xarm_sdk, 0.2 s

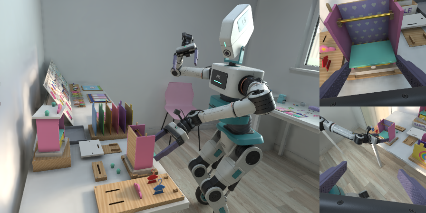R 346 -81 1178, 23 73 -64, 77 -54 -35, 128. L 600 357 829, 81 18 -57, 22 -98 0, 112. Base. Camera 784 1212 1305, -22 -93 -29, -98 20 9
right.set_servo_cartesian([345.6, -81.2, 1178.2, -151.6, -43.2, 34.4])
right.set_gripper_position(850)
left.set_servo_cartesian([599.6, 356.5, 828.6, 179.6, -55.6, 12.8])
left.set_gripper_position(745)
base.move(0.0, 0.0, 0.0)

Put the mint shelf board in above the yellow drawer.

left.set_servo_cartesian([599.8, 356.6, 828.7, 179.6, -55.6, 12.8])
left.set_gripper_position(848)
base.move(0.2, 0.0, 0.0)
